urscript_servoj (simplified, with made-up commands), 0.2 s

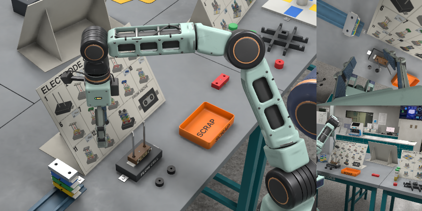R joints 22 35 64 77 -31 87 -2, 528 153 199, 0 0 -100, 65 -76 1, 90. Torso joints 256. Base. Camera -180 880 1182, 43 -61 -67, -81 -59 1
servoj([0.3875, 0.6074, 1.1184, 1.3373, -0.5449, 1.5167, -0.0267])
rq_move(89)
set_torso([0.256])
set_base([0.000, 0.000, 0.0000])

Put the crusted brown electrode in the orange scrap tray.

servoj([0.5276, 0.4920, 1.0949, 1.4526, -0.4407, 1.4683, 0.1817])
set_base([0.000, 0.000, -0.0001])
